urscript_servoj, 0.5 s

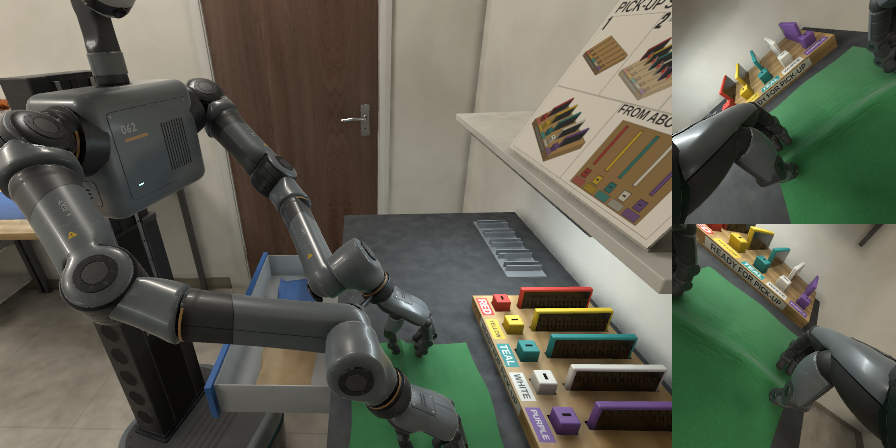R joints 47 33 -45 54 53 -42 7, 743 -249 817, 1 0 -100, 96 28 1, 30, tips 16 19 124, 25 65 125, 6 66 125, -14 66 121. L joints 57 -3 -61 40 13 -64 81, 686 -59 817, 0 0 -100, -96 -28 0, 28, tips 17 -22 124, 25 -66 125, 6 -66 125, -14 -65 121. Torso joints 690. Base. Camera 753 -621 1379, -31 84 -45, 94 33 -5
servoj([0.8186, 0.5774, -0.7874, 0.9355, 0.9196, -0.7312, 0.1153]) # right
rq_move(176) # right
set_thumb([0.016, 0.019, 0.124]) # right
set_index([0.025, 0.065, 0.125]) # right
set_middle([0.006, 0.066, 0.125]) # right
set_ring([-0.014, 0.066, 0.121]) # right
servoj([0.9925, -0.0490, -1.0688, 0.6976, 0.2245, -1.1168, 1.4159]) # left
rq_move(181) # left
set_thumb([0.017, -0.022, 0.124]) # left
set_index([0.025, -0.066, 0.125]) # left
set_middle([0.006, -0.066, 0.125]) # left
set_ring([-0.014, -0.065, 0.121]) # left
set_torso([0.690])
set_base([0.000, 0.000, 0.0000])

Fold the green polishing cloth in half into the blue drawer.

servoj([0.8221, 0.5683, -0.7894, 0.9138, 0.9272, -0.7196, 0.1039]) # right
rq_move(229) # right
set_thumb([0.017, 0.021, 0.124]) # right
set_index([0.025, 0.056, 0.125]) # right
set_middle([0.006, 0.057, 0.125]) # right
set_ring([-0.014, 0.055, 0.121]) # right
servoj([0.9968, -0.0587, -1.0758, 0.6688, 0.2267, -1.1014, 1.4193]) # left
rq_move(205) # left
set_thumb([0.017, -0.022, 0.123]) # left
set_index([0.024, -0.055, 0.125]) # left
set_middle([0.006, -0.058, 0.125]) # left
set_ring([-0.014, -0.056, 0.121]) # left
set_base([0.000, 0.000, 0.0006])
